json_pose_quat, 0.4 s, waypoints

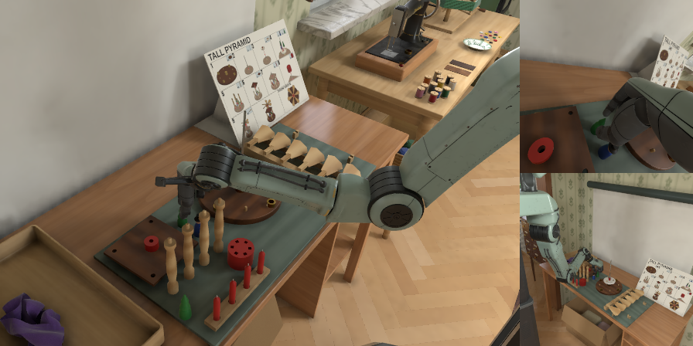R 646 262 72, 13 11 -98, 79 -61 4, 13, tips 20 34 149, 21 79 151, 8 52 90, -13 48 80. Base. Camera 30 777 821, 48 -62 -62, -75 -66 8
{"arm": {"position": [0.646, 0.262, 0.072], "rotation": [0.020, -0.892, -0.443, -0.085], "gripper": 0.013, "thumb": [0.020, 0.034, 0.149], "index": [0.021, 0.079, 0.151], "middle": [0.008, 0.052, 0.090], "ring": [-0.013, 0.048, 0.080]}, "base": [0.000, 0.000, 0.000]}

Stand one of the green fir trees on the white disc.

{"arm": {"position": [0.647, 0.263, 0.058], "rotation": [0.020, -0.892, -0.443, -0.087], "gripper": 0.003, "thumb": [0.019, 0.039, 0.149], "index": [0.022, 0.070, 0.151], "middle": [0.008, 0.053, 0.090]}}
